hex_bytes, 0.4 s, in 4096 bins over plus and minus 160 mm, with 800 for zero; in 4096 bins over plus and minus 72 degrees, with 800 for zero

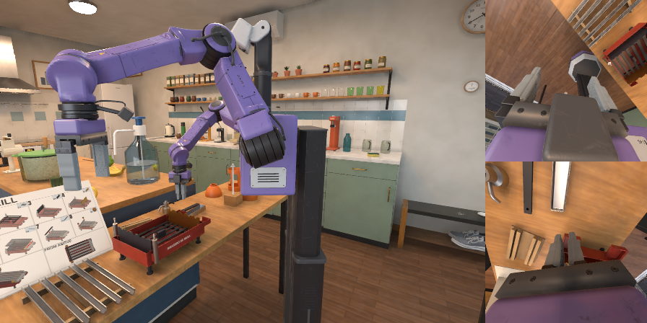R -293 394 1126, 1 100 0, 99 -1 -12, 14. L -327 135 510, 0 100 0, 0 0 100, 94. Base. Camera 540, 0 20 98, 100 1 0

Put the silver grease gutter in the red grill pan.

800800800800800800DA58028047FF800800800000A907C06AF
